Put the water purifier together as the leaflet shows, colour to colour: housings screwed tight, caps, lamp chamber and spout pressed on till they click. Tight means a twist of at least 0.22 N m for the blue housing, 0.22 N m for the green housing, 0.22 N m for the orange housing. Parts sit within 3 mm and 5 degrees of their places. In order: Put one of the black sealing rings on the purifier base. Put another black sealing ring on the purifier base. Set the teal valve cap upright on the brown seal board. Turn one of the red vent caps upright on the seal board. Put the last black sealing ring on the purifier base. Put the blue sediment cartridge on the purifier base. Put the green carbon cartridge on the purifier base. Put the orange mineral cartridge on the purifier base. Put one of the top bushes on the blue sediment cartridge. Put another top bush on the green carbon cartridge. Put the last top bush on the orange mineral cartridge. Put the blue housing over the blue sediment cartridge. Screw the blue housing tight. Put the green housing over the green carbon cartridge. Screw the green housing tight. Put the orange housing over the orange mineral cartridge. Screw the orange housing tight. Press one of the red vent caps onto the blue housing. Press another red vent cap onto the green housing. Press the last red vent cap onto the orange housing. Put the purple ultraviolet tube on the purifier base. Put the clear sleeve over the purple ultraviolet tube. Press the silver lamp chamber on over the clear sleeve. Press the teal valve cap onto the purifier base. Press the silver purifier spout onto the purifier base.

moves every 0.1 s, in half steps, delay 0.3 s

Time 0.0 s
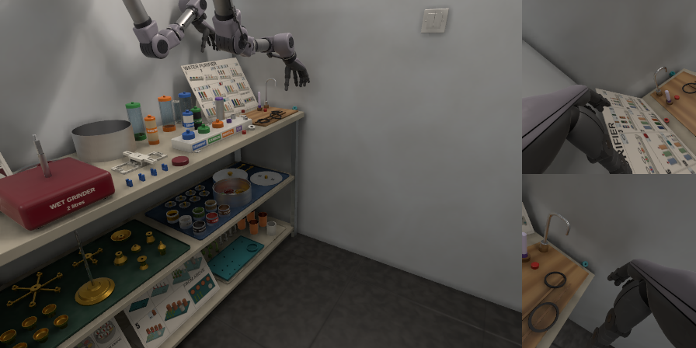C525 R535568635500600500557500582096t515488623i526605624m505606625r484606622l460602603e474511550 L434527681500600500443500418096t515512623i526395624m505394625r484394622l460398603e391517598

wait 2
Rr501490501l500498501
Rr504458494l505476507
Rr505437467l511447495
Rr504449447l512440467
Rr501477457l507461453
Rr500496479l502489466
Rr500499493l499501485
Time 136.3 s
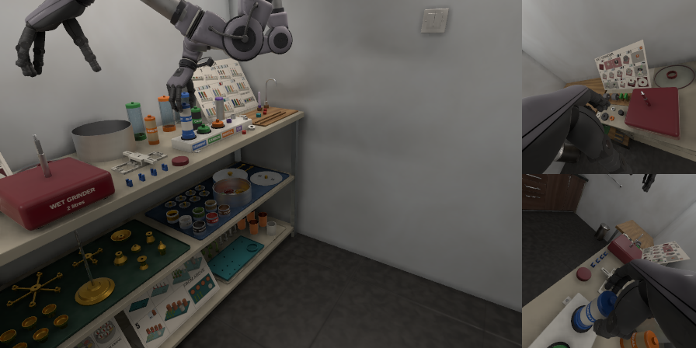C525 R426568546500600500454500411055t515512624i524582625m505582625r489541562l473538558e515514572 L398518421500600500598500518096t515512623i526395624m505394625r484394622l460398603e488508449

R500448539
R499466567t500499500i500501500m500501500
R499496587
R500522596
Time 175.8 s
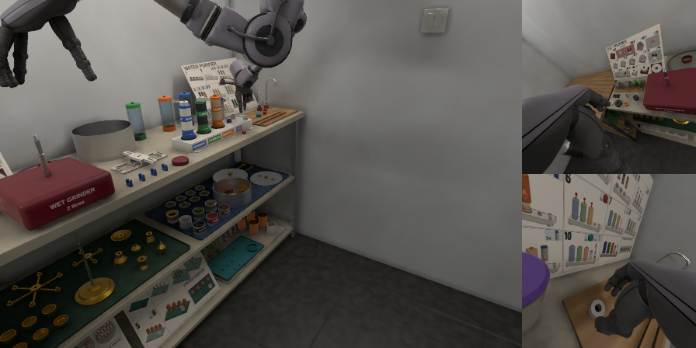C525 R472595643500600500508500600046t515516624i523577625m505578626r489540566l473538559e529496590 L411518389500600500598500518096t515512623i526395624m505394625r484394622l460398603e501508416

R499532497t500502500i500498500m500498500
R500522500t500505500i500495500m500494500
R500512500t500501500i500498500m500498500
Rt500505500i500498500m500497499r500500499
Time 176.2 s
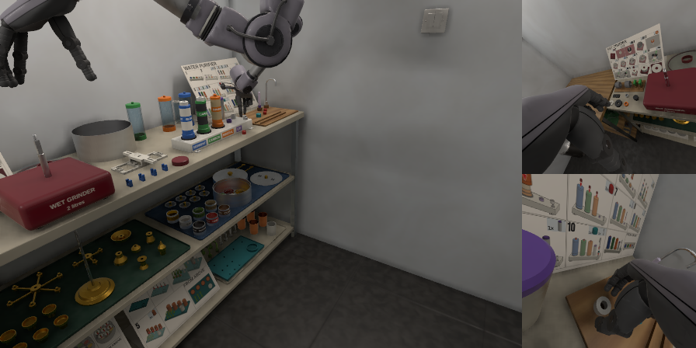C525 R472601643500600500508500600046t515516624i523577625m505578626r489540566l473538559e525500586 L411518389500600500598500518096t515512623i526395624m505394625r484394622l460398603e501508416

R500502500t501509498i500496499m500496498r500500497l500500498
Rt501513498i500494499m500494498
Rr500500497l500500497
Rt500507499i500496500m500496500r500500497
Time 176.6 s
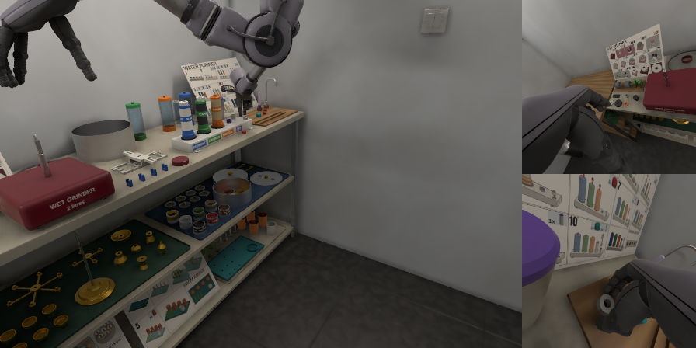C525 R472603643500600500508500600038t515520624i523574625m505573625r489540565l473538559e522501584 L411518389500600500598500518096t515512623i526395624m505394625r484394622l460398603e501508416

R500498500t500504500i500496500l500500498
R500494500t500502500r500500497l500500498
R498478495r500501497l500500498
R496458485t501505499i500496500m500497500l500501498
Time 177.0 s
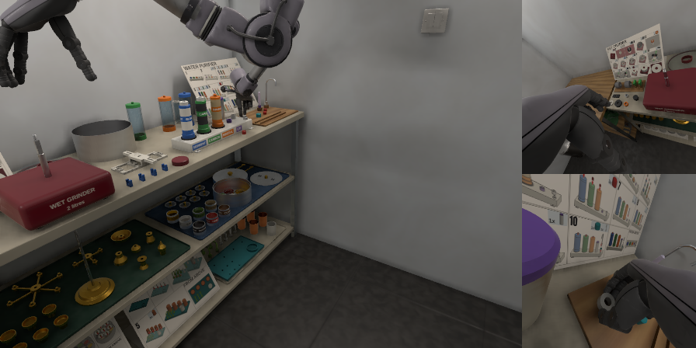C525 R472603643500600500508500600025t515529623i523570625m505569624r489540561l473538556e522502583 L411518389500600500598500518096t515512623i526395624m505394625r484394622l460398603e501508416

R489444465500498500500t501506499r500501498l500501498
R481438444500496500500t501507498i500496499m500497499r500501498l500501498
R474434430500494500500t500508498m500496499l500501498
R472434425498494499500t501509498i500495499r500501499
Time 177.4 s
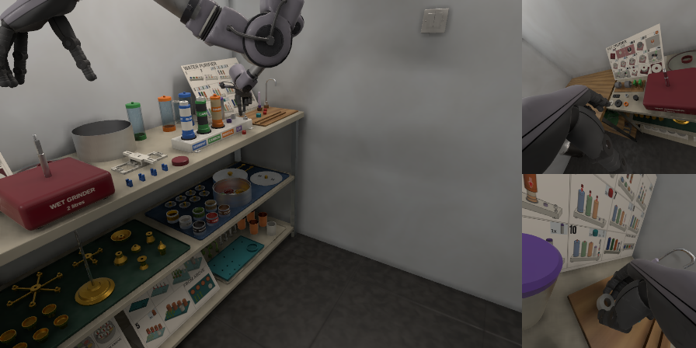C525 R471597641500600500508500600025t515528624i522568625m505568625r488541558l473538554e526499586 L411518389500600500598500518096t515512623i526395624m505394625r484394622l460398603e501508416

R472436425498496499500m500496499r500501499l500501499
R472434423498496499500t501510498m500495499
R471434422498494499500i500494499
R472434423498494499500
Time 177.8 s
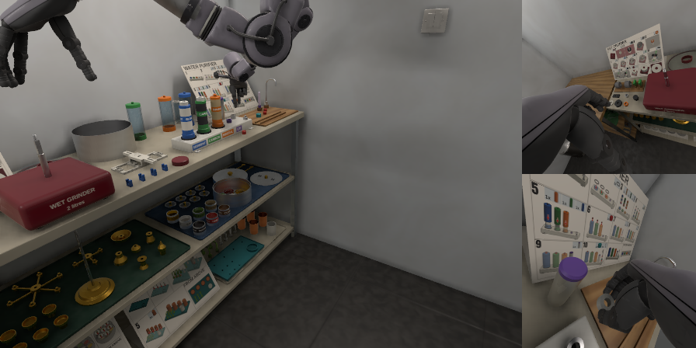C525 R466583626500600501504499600024t515528624i522568625m505567625r488542556l472539551e535494591 L411518389500600500598500518096t515512623i526395624m505394625r484394622l460398603e501508416

R471438422500496500500
R469438419500496500500
R467444414498494499500
R467452414498494499500
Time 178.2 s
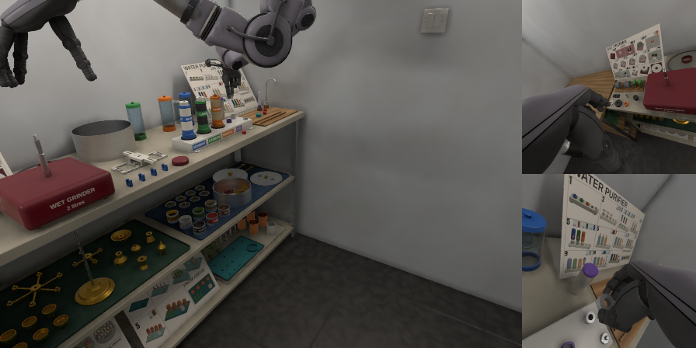C525 R460569610500600500501500600024t515528624i522568626m505567625r488543556l472540551e538493590 L411518389500600500598500518096t515512623i526395624m505394625r484394622l460398603e501508416

R467468414
R469484419500496500500
R477500438
R487510460500498500500
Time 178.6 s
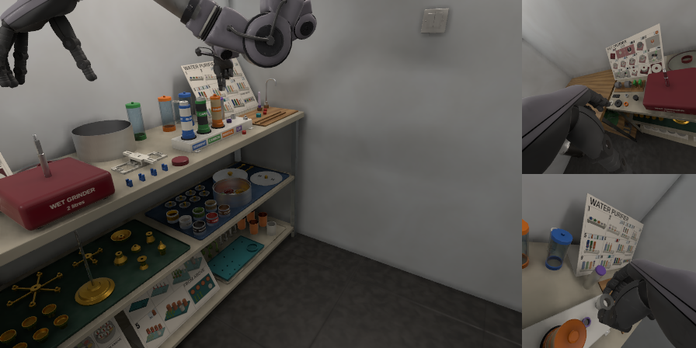C525 R454558593500600500497500600024t515528624i522568626m505567625r488543556l472540551e537501580 L411518389500600500598500518096t515512623i526395624m505394625r484394622l460398603e501508417

R493508480t500506499i500496499m500497499
R496504494
hold
Rt501507498
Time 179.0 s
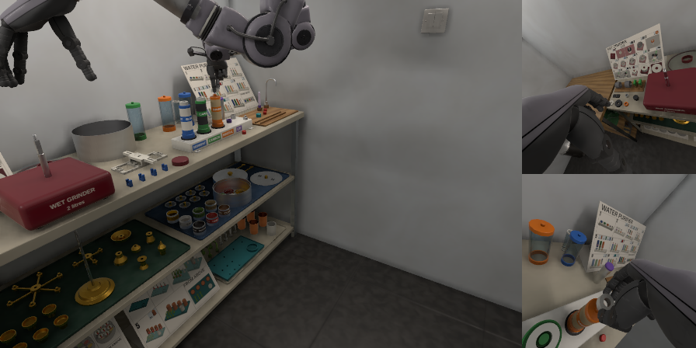C525 R450558582500600500496500600024t515528624i522568626m505567625r488543556l472540551e533509563 L411518389500600500598500518096t515512623i526395624m505394625r484394622l460398603e501508416

hold
R501504498
R501508498
R501514498
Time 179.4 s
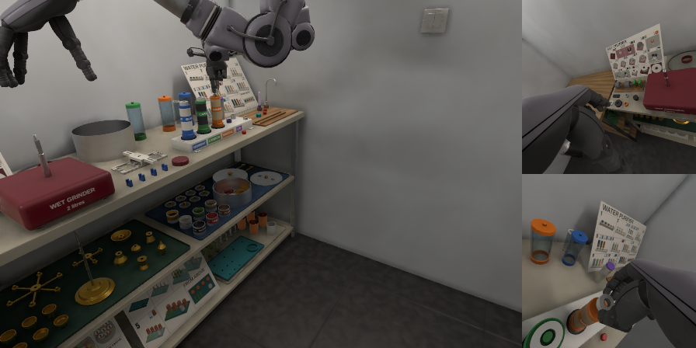C525 R450559581500600500495500600024t515528624i522568626m505567625r488543556l472540551e533510562 L411518389500600500598500518096t515512623i526395624m505394625r484394622l460398603e501508416

R500516500
R500514500
R500510500
hold
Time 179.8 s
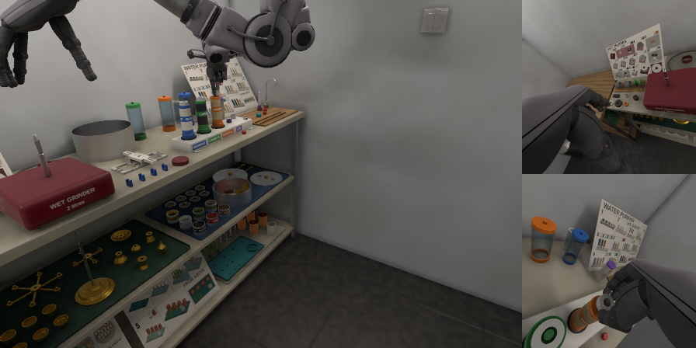C525 R450561581500600500495500600024t515528624i522568626m505567625r488543556l472540551e533510561 L411518389500600500598500518096t515512623i526395624m505394625r484394622l460398603e501508416

hold
hold
Rt500504499i500498499m500498499
Rt500501500i500499500m500499500
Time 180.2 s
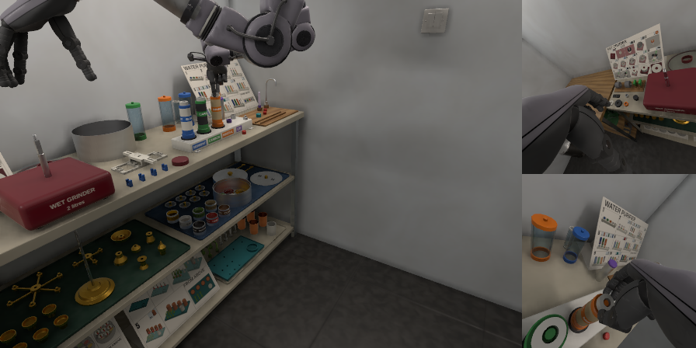C525 R450562581500600500495500600024t515528624i522568626m505567625r488543556l472540551e533510560 L411518389500600500598500518096t515512623i526395624m505394625r484394622l460398603e501508416

Rt500499500i500501500m500501500
hold
Rt500499500i500501500m500502500
Rt500499500i500502500m500502500
Rt500495500i500505500m500505500
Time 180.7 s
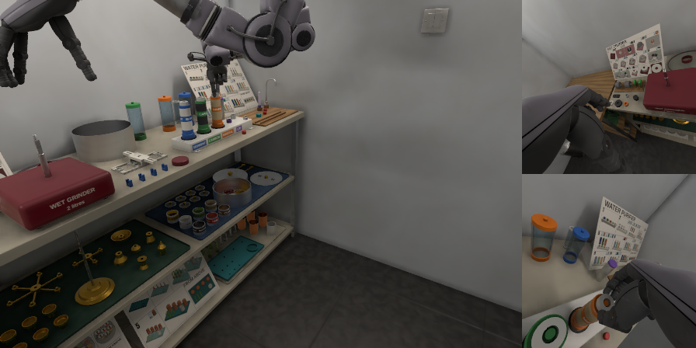C525 R450562581500600500495500600026t515527624i522569626m505567625r488543556l472540551e533510560 L411518389500600500598500518096t515512623i526395624m505394625r484394622l460398603e501508416

Rt500492500i501507500m500507500r500498505l500499504
Rr500497506l501498505
Rr500498508l501498506
Rr500499506l500499504
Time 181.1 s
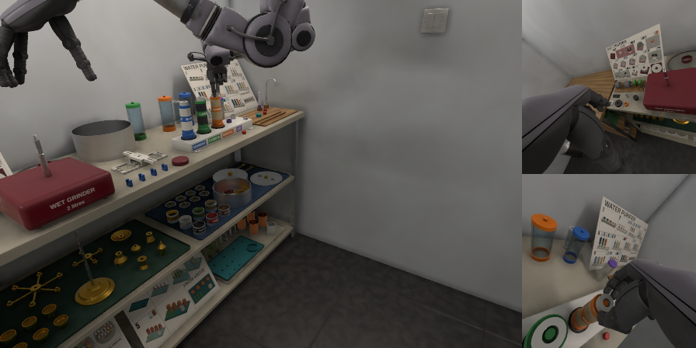C525 R450562581500600500495500600031t515525624i523571626m505570625r488543556l472540551e533510560 L411518389500600500598500518096t515512623i526395624m505394625r484394622l460398603e501508416

Rr500500504l500500503
R497490503500498500500
R490470509500496500500
R473462527500492500500l500500501
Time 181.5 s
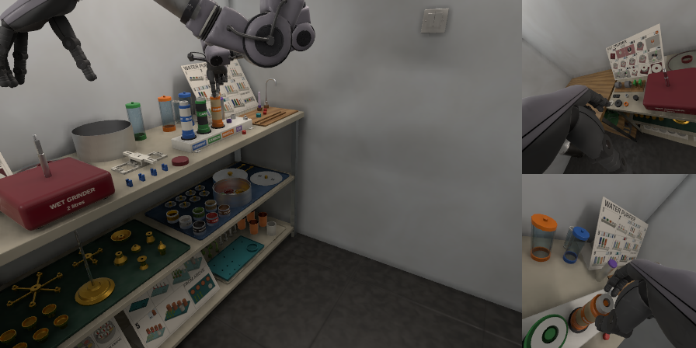C525 R450562581500600500495500600043t515518624i523577626m505576625r489540564l473538557e533510560 L411518389500600500598500518096t515512623i526395624m505394625r484394622l460398603e501508416

R452474551500486500500
R432490571500482500500t500496500i500503500m500504500
R424500580500480500500t500493500i501506500m500507500
R424506580500480500500t500490500i501509500m500510500
